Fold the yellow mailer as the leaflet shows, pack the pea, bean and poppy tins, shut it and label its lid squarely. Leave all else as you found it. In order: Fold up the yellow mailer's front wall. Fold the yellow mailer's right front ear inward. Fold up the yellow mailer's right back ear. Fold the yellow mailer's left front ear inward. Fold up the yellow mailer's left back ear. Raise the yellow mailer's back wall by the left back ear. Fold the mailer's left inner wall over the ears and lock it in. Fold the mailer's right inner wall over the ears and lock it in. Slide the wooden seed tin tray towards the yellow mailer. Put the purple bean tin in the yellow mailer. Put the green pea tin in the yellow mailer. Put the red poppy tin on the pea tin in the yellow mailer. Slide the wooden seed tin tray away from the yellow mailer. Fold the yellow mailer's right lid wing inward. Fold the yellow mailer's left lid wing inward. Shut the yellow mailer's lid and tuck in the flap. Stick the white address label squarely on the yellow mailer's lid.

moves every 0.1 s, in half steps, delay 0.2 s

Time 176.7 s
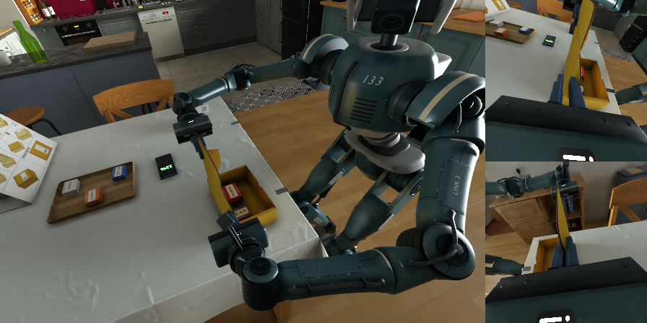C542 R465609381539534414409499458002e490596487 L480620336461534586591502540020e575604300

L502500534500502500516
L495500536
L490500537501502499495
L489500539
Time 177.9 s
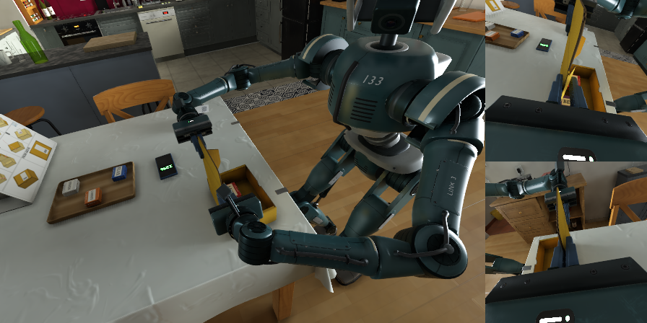C542 R464609382538534414409499459002e490596488 L476620353461534586591502541010e571607304

L500500506500500500495
L502500504
hold
hold
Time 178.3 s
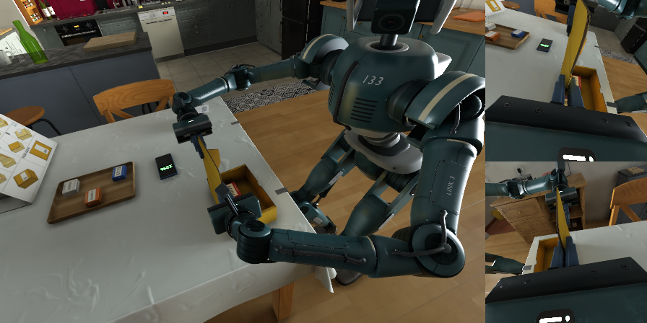C542 R464609382539534414409499458002e490596487 L476620354461534585591502541007e571607303

R500500500500500500500
hold
hold
hold
R500500500500500500500
hold
hold
hold
R500500500500500500511
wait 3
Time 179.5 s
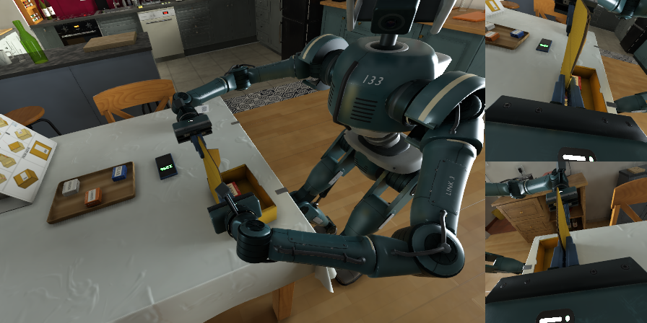C542 R464609382539534415409499458010e490596487 L476620354461534586591502541007e571607304

R497500506500502500500
R484498532500504500500
R470494559 L501500501500500503500
R463492580500502500503 L512502505494500516500
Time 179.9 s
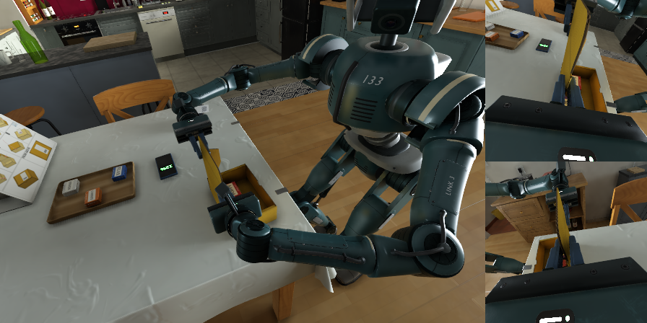C542 R464609383538534414409499459013e491596489 L476620354461534586591502541007e571607304

R465490582503500503494e510482539 L522502509488500527500
R474486573516500506500 L529504510486500533500
R487484556529500510489 L529506510487500535500
R503488535535500513500 L526508510487502535500
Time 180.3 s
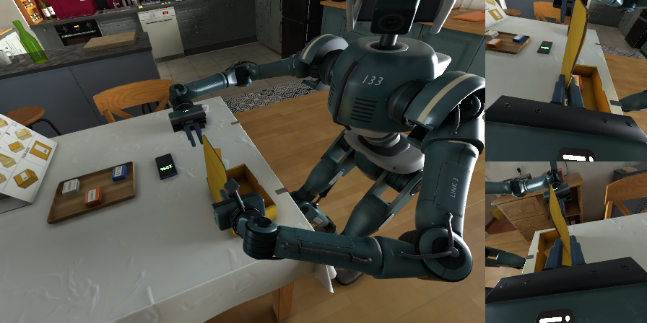C542 R456607400537537415408498460007e492592497 L479620356456534583590517540007e578609301

R521492516533500511500 L523510510487502535500
R541498488526500510500 L523512510487500535500e539516493
R559502465522500509500 L523514507486500533500
R571502449522500509500 L522516509486500533500
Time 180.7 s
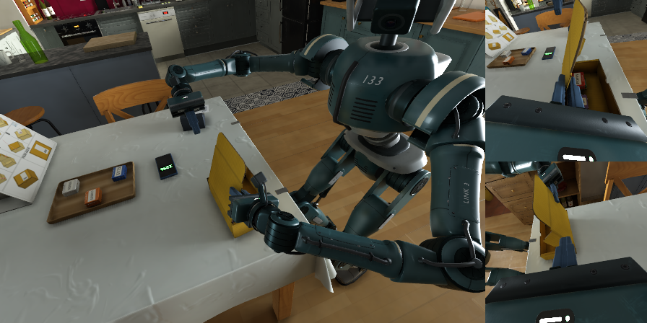C542 R458605406532559426408500460000e493584500 L484623358448531580582544536007e587613299

R577504440522500509500e492470479 L522516509487500535500
R579506437519500509500 L520518508489502533500
R579504437519500509500 L519520506489502533500
R581504438520500508500 L516520506487500535500
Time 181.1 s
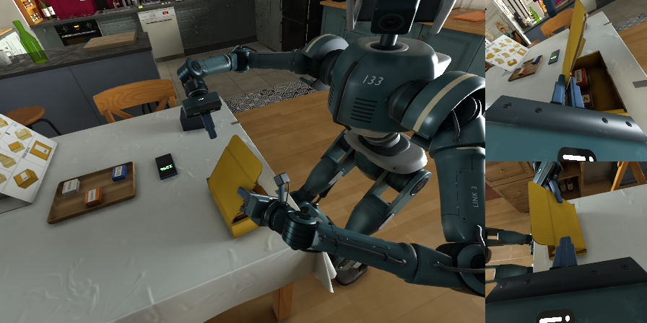C542 R474606395528573437408500460000e491578495 L489626360441526576568567530007e595619299

R581504438520500508500 L514520505487500532500
R579504440520500508500e490462428 L507510504492500517500
R581504438520500508500e495452417
R579504437519500509500
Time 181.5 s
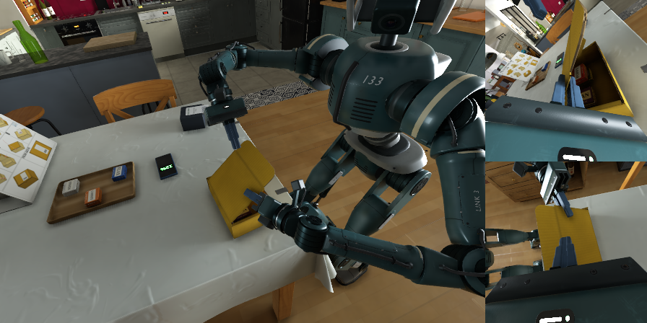C542 R492607381522583449408500460000e488571481 L493631361436519574551583522007e600624302

R574510443517500508500 L500500500
R542532468510500504500
R514554494
R510560507 L501502501500500503500
